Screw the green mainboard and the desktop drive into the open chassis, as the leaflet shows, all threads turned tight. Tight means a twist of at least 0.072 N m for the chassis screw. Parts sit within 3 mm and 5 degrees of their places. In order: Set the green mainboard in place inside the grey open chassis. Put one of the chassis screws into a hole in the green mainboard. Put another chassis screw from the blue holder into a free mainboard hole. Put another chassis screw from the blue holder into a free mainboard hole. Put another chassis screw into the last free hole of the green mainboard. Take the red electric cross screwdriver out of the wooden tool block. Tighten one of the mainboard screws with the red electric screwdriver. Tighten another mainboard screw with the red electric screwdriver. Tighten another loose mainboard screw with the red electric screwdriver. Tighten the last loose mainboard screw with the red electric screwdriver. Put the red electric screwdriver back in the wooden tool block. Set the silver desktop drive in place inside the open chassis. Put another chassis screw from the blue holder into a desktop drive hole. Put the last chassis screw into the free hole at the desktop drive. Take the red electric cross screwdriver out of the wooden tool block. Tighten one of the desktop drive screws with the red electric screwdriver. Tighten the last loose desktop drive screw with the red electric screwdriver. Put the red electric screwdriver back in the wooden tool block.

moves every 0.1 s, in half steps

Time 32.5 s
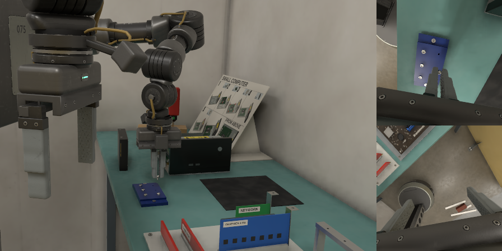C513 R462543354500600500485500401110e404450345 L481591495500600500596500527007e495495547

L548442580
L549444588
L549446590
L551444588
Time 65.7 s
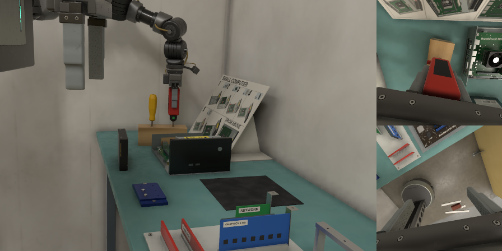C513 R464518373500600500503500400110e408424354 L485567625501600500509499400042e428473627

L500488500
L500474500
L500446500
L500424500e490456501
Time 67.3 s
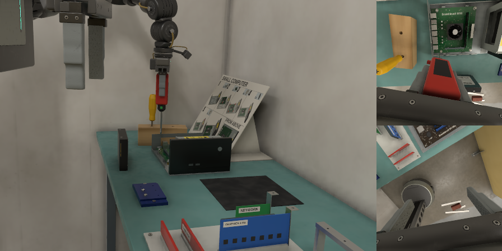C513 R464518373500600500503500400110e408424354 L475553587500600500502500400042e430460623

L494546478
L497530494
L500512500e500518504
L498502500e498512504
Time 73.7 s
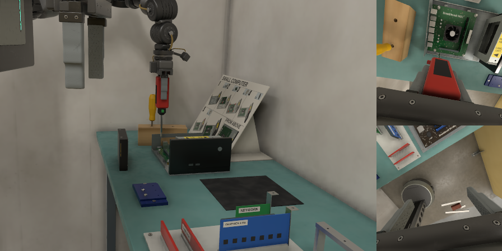C513 R463517373500600500503500400110e408424354 L477553579501600500523500403042e434463620

L532492396500510502500
L534500392500510500500
L531512401500510500500e559502422
L522524419500508500500e548510433
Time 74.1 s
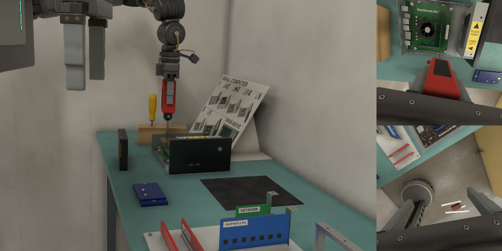C513 R464518372500600500503500400110e408424354 L483553561500600500517500401042e447462605

L513528451500506500500e530514459
L506524477e514512483
L502514496
hold
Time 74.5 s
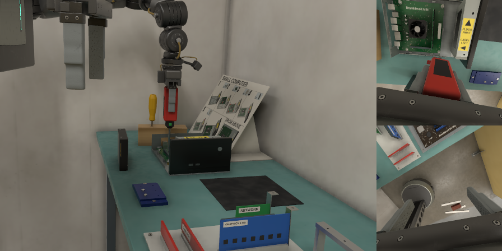C513 R464518373500600500503500400110e408424354 L485559554500600500515500401042e451465599

hold
hold
L498502500
L498510502
L498520502
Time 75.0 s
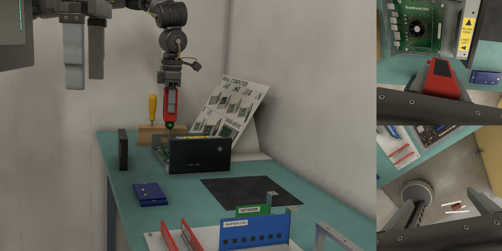C513 R464518372500600500503500400110e408424354 L484559554500600500515500401042e451465599

L498522502
L500520500
L500516500
L498514500
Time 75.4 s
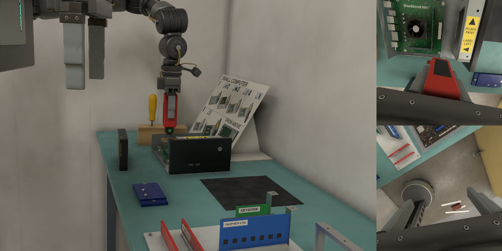C513 R464518373500600500503500400110e408424354 L484564554500600500515500401042e452468599

L498512500
L498512500
L500514502
L500516502
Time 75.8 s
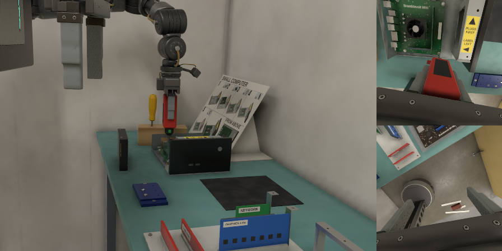C513 R463518372500600500503500400110e408424354 L484564554501600501515501401042e452469598

hold
L498516502498500500500
hold
hold
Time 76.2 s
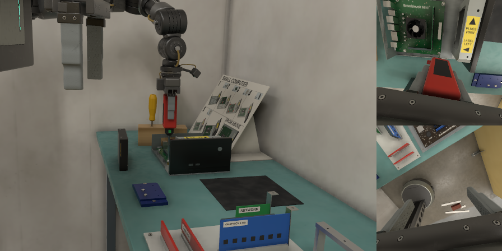C513 R463518372500600500503500400110e408424354 L484564554501600500515500401042e452469599

L500518500
hold
hold
hold
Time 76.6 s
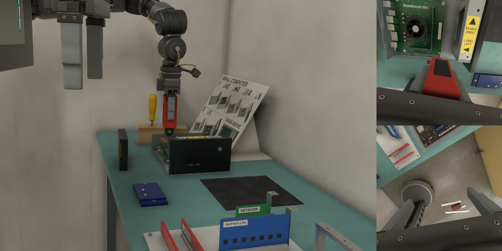C513 R463518372500600500503500400110e408424354 L484565554501600501515501401042e452469598

hold
hold
hold
L500516502
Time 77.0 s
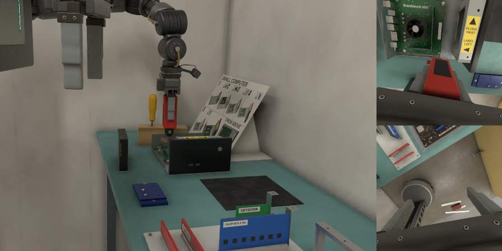C513 R463518372500600500503500400110e408424354 L484565554501600501515500401042e452469598

hold
hold
hold
hold
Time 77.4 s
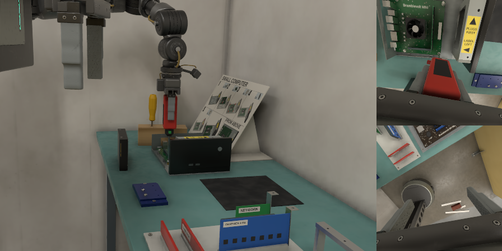C513 R463518372500600500503500400110e408424354 L484565554500600500515500401042e452469598

hold
hold
hold
hold
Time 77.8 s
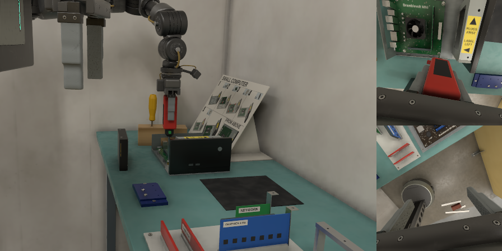C513 R463518372500600500503500400110e408424354 L484565554500600500515500401042e452469598

hold
hold
hold
hold
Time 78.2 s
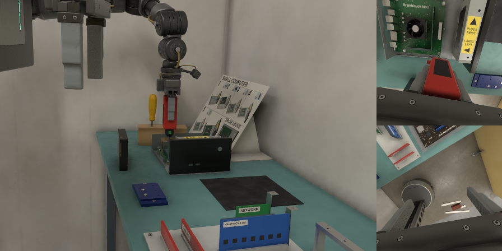C513 R463518372500600500503500400110e408424354 L484565554500600500515500401042e452470599

hold
hold
hold
hold
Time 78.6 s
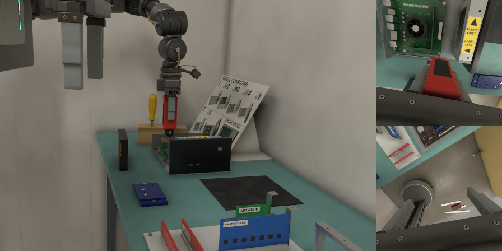C513 R463518372500600500503500400110e408424354 L484565554500600500517500401042e452470599

L498510500
L498506500
L500502500500498500500
L500498500500488500500
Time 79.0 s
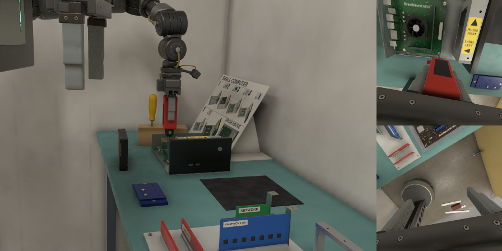C513 R464518373500600500503500400110e408424354 L484565554500600500519500402042e452470599

L500498500500478500500
L498496500500470500500
L498492500500474500500
L500482500500482500500
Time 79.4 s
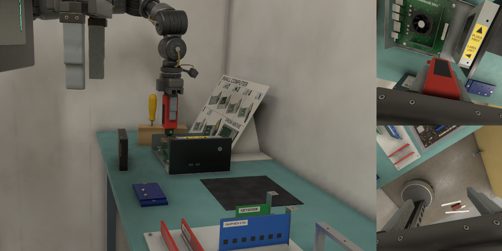C513 R464518373500600500503500400110e408424354 L484565554500600500536500407042e452470599

L500466500
L506452501500500500500
L527444507500510500500
L552446515500520500500
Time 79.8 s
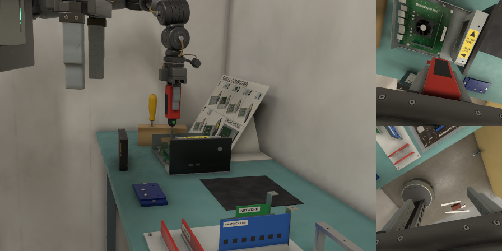C513 R464517373500600500503500400110e408424354 L488555556500600500534500406042e451465599

L581464522500530500500e513472467
L599484529500538500500e522484452
L608496532500542500500e530494435
L608502532500542500500
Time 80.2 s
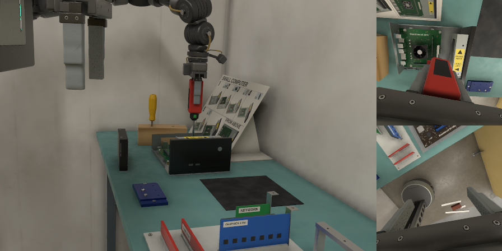C513 R464518373500600500503500400110e408424354 L507552561499600499508499400042e455462590

L597512529500538498500
L581524524502532498500
L554528517502520498500
L527526509502510498500
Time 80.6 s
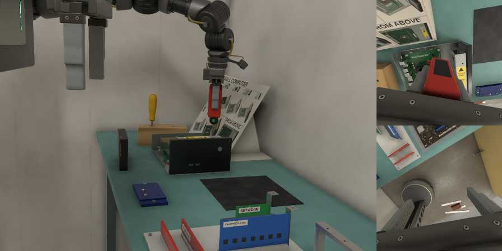C513 R464518373500600500503500400110e408424354 L522557565499600500489500401042e461468574

L508516503500504498500
hold
hold
hold
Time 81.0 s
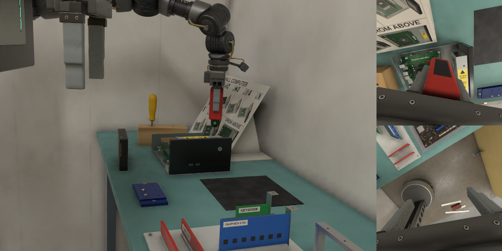C513 R464518373500600500503500400110e408424354 L522558566500600499488500401042e462470574

hold
L498506500
L498512500
L498520502
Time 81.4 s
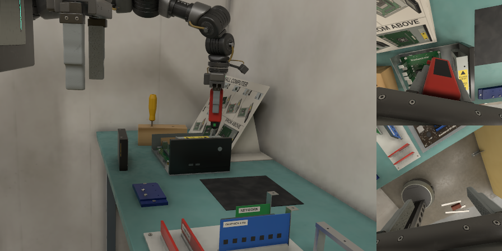C513 R464518373500600500503500400110e408424354 L522560566500600500488500401042e462471574

L498520500
L498520500
L498516500
L500514500
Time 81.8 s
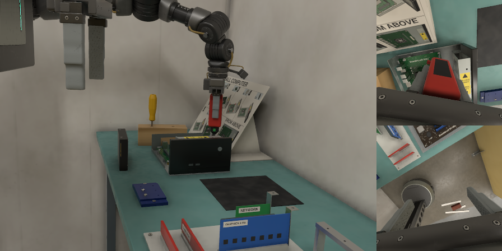C513 R464518373500600500503500400110e408424354 L522564566500600500488500401042e462474574

L498512500e500520496
L498514500e502522500
L498516500e498520500
hold
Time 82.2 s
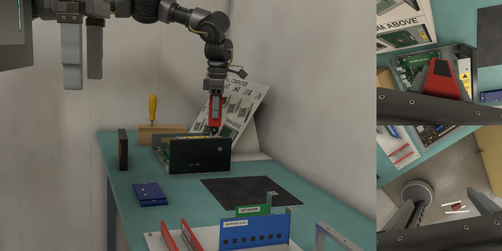C513 R463518372500600500503500400110e408425354 L522564566501600500488500401042e462476573

L500518500
hold
hold
hold
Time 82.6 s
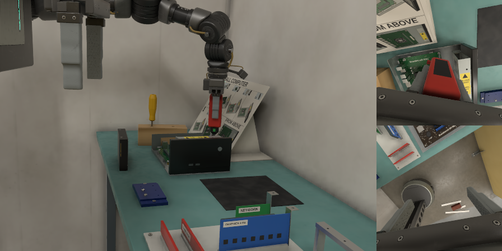C513 R463518372500600500503500400110e408424354 L522564566501600500489500401042e463476573

L500518502
hold
L498518500
L498518500
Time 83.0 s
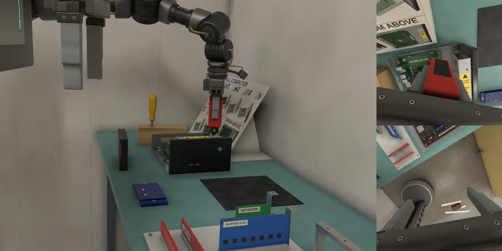C513 R463518372500600500503500400110e408424354 L522565566501600500489500401042e463476573

hold
hold
L500518500
hold
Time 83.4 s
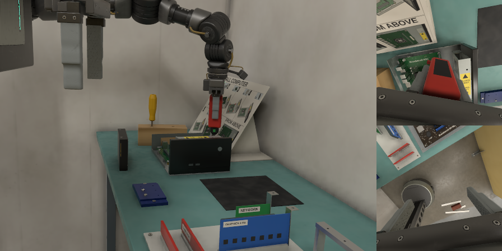C513 R463518372500600500503500400110e408424354 L522565566501600500489500401042e463477573

hold
hold
hold
hold
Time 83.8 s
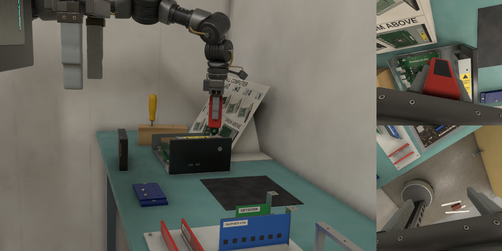C513 R463518372500600500503500400110e408424354 L522565566501600500489500401042e463477573

hold
hold
hold
hold
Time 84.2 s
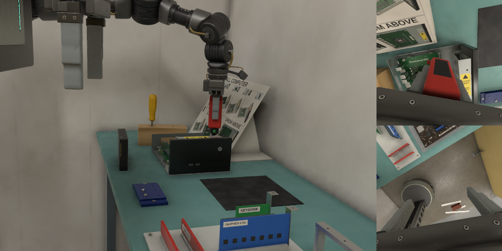C513 R463518372500600500503500400110e408424354 L522565566501600500489500401042e463477573

hold
hold
hold
hold
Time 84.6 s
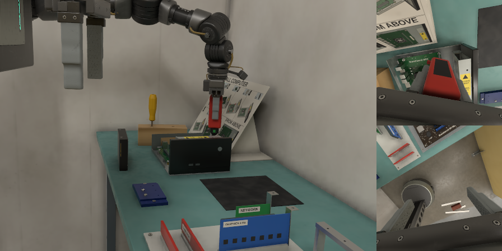C513 R463518372500600500503500400110e408424354 L522565566501600500489500401042e463477573

hold
hold
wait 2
L498510500
L498508500
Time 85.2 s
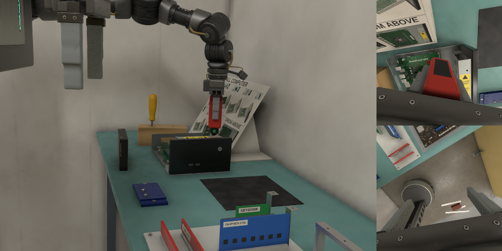C513 R463518372500600500503500400110e408424354 L522565566501600500491500400042e462477573

L500504500500498502500
L500500500500490502500
L498500500500478500500
L498498500500472500500
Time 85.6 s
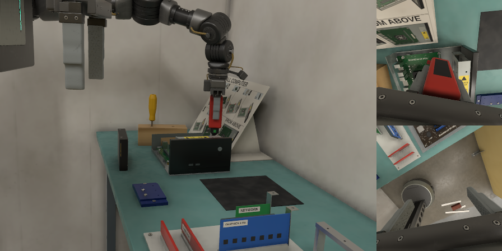C513 R464518373500600500503500400110e408424354 L522565566500600500496500400042e462477573

L498494500500474500500
L498486500500482500500
L498470502500490500500
L497454506
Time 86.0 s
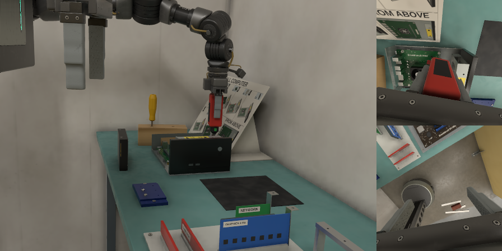C513 R464518373500600500503500400110e408424354 L522564566500600500512500401042e462476574

L492442525498502500500
L485444550498506500500
L475460579500508500500
L467482600500508502500
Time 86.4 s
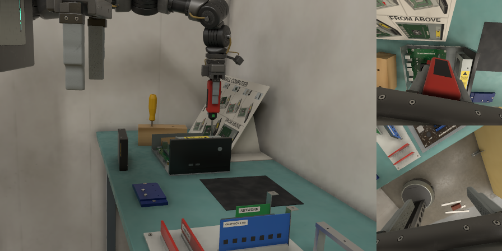C513 R464518372500600500503500400110e408424354 L519553575501600500509500400042e459469583

L464496610500510502500
L468500608500510500500
L472512587500508500500
L480524560500506500500
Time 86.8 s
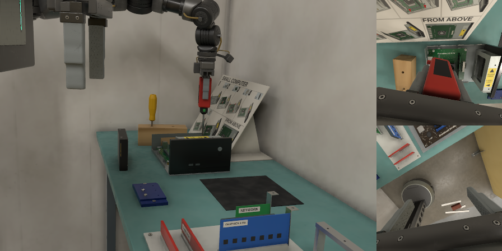C513 R464517373500600500503500400110e408424354 L513554596500600499503499400042e453468597

L489528529
L497522510
L500512500
hold
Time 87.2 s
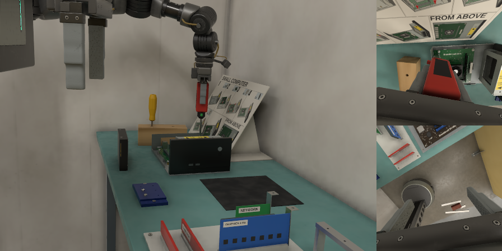C513 R464518373500600500503500400110e408424354 L512559600500600500502500400042e452471599

hold
hold
hold
L500502500
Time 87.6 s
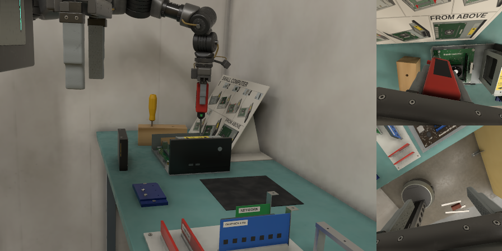C513 R464518373500600500503500400110e408424354 L511559600500600500502500400042e452471599

L500510500
L500518500
L500522500
L500520500
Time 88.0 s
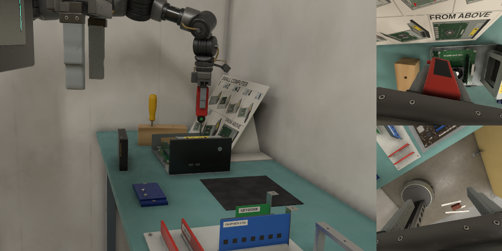C513 R464518373500600500503500400110e408424354 L512563600500600500502500400042e453473598

L498516498
L498512498
L498512498
L498514500
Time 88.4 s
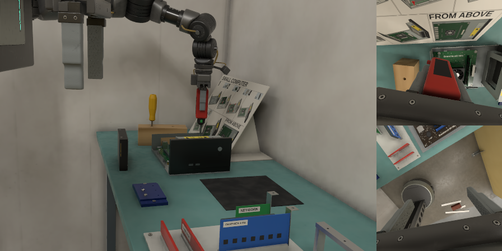C513 R463518372500600500503500400110e408424354 L512564599501600500502500400042e453475598

L500516500
hold
hold
L498518500
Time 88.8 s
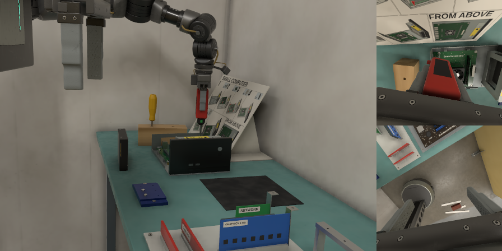C513 R463518372500600500503500400110e408424354 L512564599500600500502500400042e453475598

hold
hold
L500518502
hold
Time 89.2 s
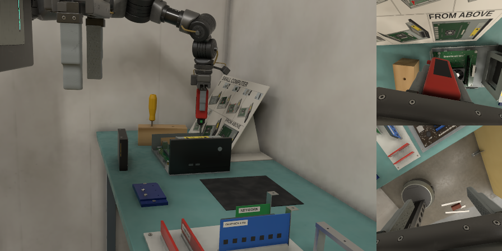C513 R463518372500600500503500400110e408424354 L512564599500600500502500400042e453475598

hold
L498518500
hold
hold
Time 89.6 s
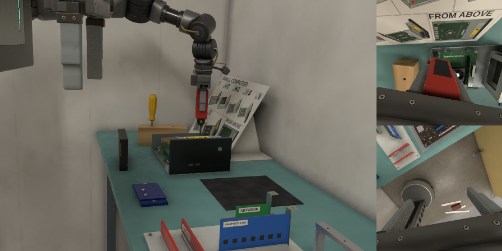C513 R463518372500600500503500400110e408424354 L512565599501600500502500400042e453475598

hold
hold
hold
hold
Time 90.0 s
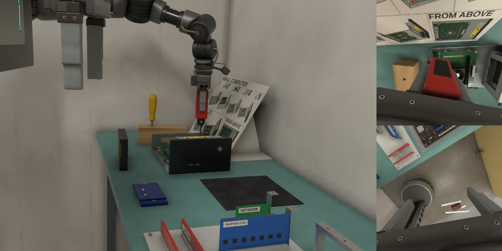C513 R463518372500600500503500400110e408424354 L512565599501600500502500400042e453475598

hold
hold
hold
hold
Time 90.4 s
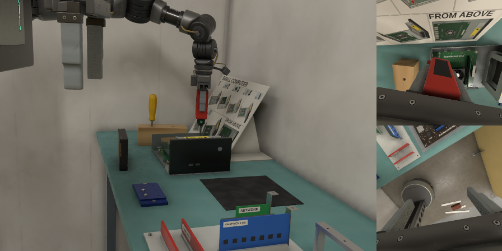C513 R463518372500600500503500400110e408424354 L512565599501600500502500400042e453475598

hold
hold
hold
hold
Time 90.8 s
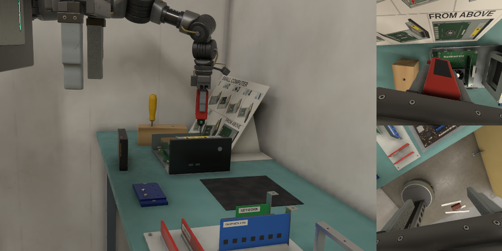C513 R463518372500600500503500400110e408424354 L512565599501600500502500400042e453475598

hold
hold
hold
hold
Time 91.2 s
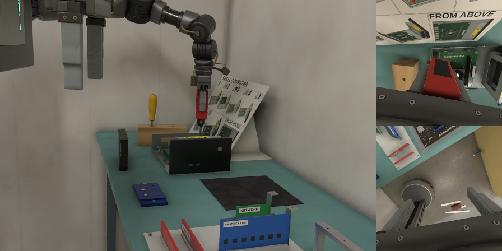C513 R463518372500600500503500400110e408424354 L512565599501600500503500400042e453476598

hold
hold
L500510500
L500506500
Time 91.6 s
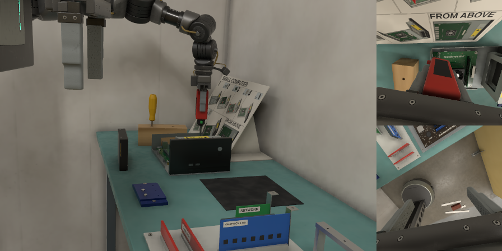C513 R463518372500600500503500400110e408424354 L512565600500600500504500400042e453476598

L498504500500498500500
L498500500500490500500
L498498500500478500500
L500498500500470500500
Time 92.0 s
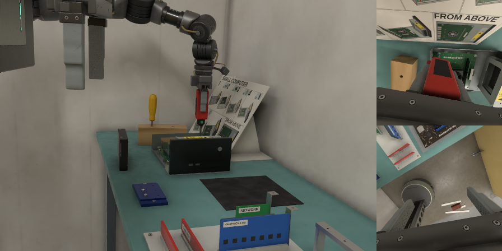C513 R464518373500600500503500400110e408424354 L512565599501600500512500401042e453476599

L500492500500474500500
L500484500500482500500
L500468500
L498452500
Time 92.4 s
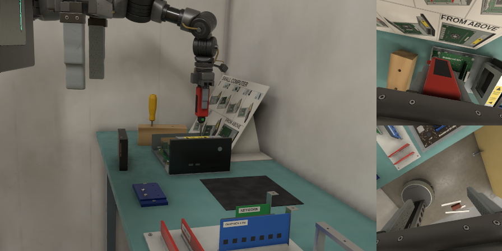C513 R464518373500600500503500400110e408424354 L512561600500600500525500403042e452475599

L492434505
L483426512500502500500
L461434530500508500500
L439452552500512500500
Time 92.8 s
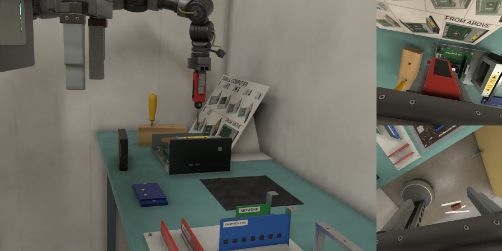C513 R464518372500600500503500400110e408424354 L507549603501600501522500402042e448466604

L420476570498516500500e426472587
L411488577498516502500e418480586
L409496575500516502500e417490580
L418498568500516500500e420498570
